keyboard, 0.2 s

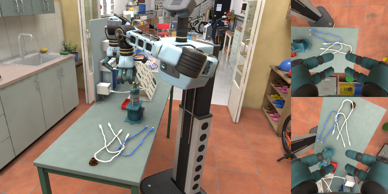R -146 341 1106, 1 100 -5, -99 0 -11, 23, tips 19 -19 109, 19 19 109, -19 20 109, -19 -20 109. L -68 342 927, 5 100 -1, -21 0 -98, 22, tips 19 19 109, 19 -19 109, -19 -19 109, -19 19 109. Base. Camera 722, 1 40 92, 100 -3 0

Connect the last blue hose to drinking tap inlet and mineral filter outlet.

R> f8 x1 L> a1 f7 x1
